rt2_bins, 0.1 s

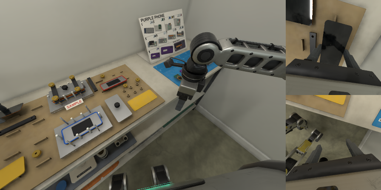R 350 -208 135, 1 -1 -100, 82 -57 1, 79. L 463 573 51, 0 0 -100, 89 45 0, 69. Base. Head -10 50. Camera 116 -13 474, 63 -11 -77, -17 -99 0

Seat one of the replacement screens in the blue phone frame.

0 128 128 128 128 128 128 72 126 120 142 128 128 128 101 128 128 128 128 128
